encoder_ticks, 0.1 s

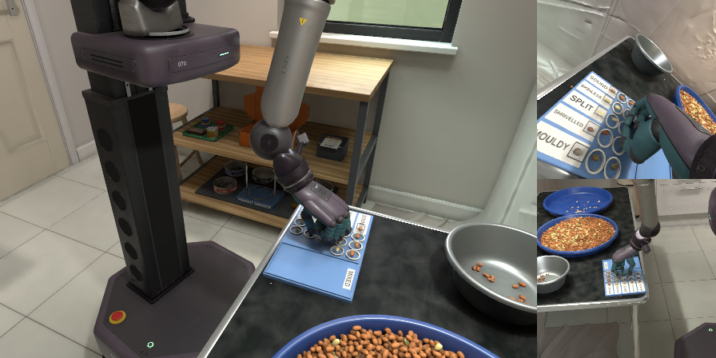R joints -15 76 -19 112 -21 -49 23, 479 14 10, 3 0 -100, 98 22 2, 0, tips 18 38 106, 19 52 108, 7 44 69, -10 41 61, -21 40 55. Torso joints 747. Base. Camera 713 -513 486, -50 70 -51, 81 59 1
1878,2916,1836,3317,1814,1488,2314,0,18,38,106,19,52,108,7,44,69,-10,41,61,-21,40,55,747,0,0,2048

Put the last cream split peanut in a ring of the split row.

1879,2917,1834,3317,1799,1483,2309,0,18,41,106,20,50,107,7,43,69,-10,41,61,-21,40,55,747,0,0,2048
